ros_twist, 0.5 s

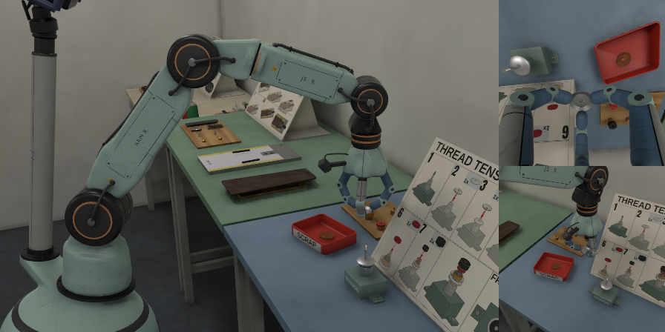R 415 -326 116, 0 1 -100, 82 57 0, 29, tips 0 -24 132, 19 11 133, -19 11 133. Base. Camera -444 -1064 661, 56 74 -36, 79 -62 -5

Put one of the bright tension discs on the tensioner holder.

twist: {linear: {x: -0.147, y: -0.141, z: 0.023}, angular: {x: 0.02, y: 0.00, z: 0.00}}
gripper: {position: 0.015}
thumb: {thumb_x: 0.000, thumb_y: 0.000, thumb_z: 0.000}
index: {index_x: 0.000, index_y: 0.000, index_z: 0.000}
middle: {middle_x: 0.000, middle_y: 0.000, middle_z: 0.000}
cmd_vel: {linear: {x: 0.000, y: 0.000}, angular: {z: 0.000}}
